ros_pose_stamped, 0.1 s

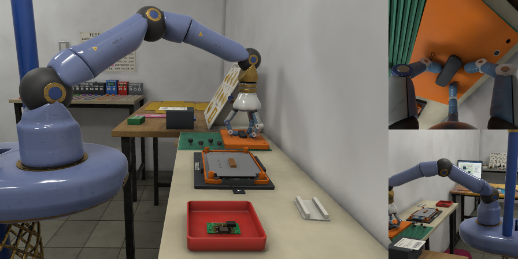R 585 258 819, 1 0 -100, 100 -2 1, 47, tips 0 -31 132, 27 16 132, -27 15 132. Base. Camera 398 -673 1047, 1 98 -22, 100 -1 1
pose: {position: {x: 0.5849, y: 0.2583, z: 0.8186}, orientation: {x: 0.716, y: 0.699, z: 0.003, w: 0.002}}
gripper: {position: 0.0467}
thumb: {thumb_x: 0.0000, thumb_y: -0.0315, thumb_z: 0.1324}
index: {index_x: 0.0273, index_y: 0.0156, index_z: 0.1324}
middle: {middle_x: -0.0273, middle_y: 0.0152, middle_z: 0.1324}
base: {forward: 0.0000, left: 0.0000, turn_left: 0.000}

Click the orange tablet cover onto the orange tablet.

pose: {position: {x: 0.5850, y: 0.2584, z: 0.8178}, orientation: {x: 0.715, y: 0.699, z: 0.003, w: 0.001}}
gripper: {position: 0.0384}
thumb: {thumb_x: 0.0000, thumb_y: -0.0275, thumb_z: 0.1324}
index: {index_x: 0.0233, index_y: 0.0136, index_z: 0.1324}
middle: {middle_x: -0.0233, middle_y: 0.0132, middle_z: 0.1324}
